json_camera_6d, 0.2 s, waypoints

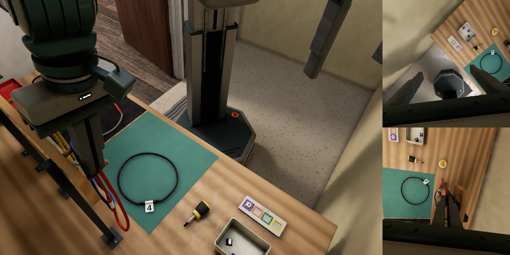R -167 61 417, -11 73 67, -63 47 -61, 6. L 265 -111 411, 1 64 76, -96 22 -17, 128. Camera 724, -1 -65 -76
{"right": {"position": [-0.167, 0.061, 0.417], "rotation": [0.766, 0.490, -0.417, -0.635, 0.469, -0.614], "gripper": 0.006}, "left": {"position": [0.265, -0.111, 0.411], "rotation": [0.277, 0.732, -0.622, -0.961, 0.220, -0.170], "gripper": 0.128}}

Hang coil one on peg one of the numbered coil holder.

{"right": {"position": [-0.167, 0.061, 0.417], "rotation": [0.766, 0.490, -0.417, -0.635, 0.469, -0.614], "gripper": 0.000}, "left": {"position": [0.265, -0.111, 0.411], "rotation": [0.278, 0.731, -0.623, -0.961, 0.219, -0.171], "gripper": 0.128}}
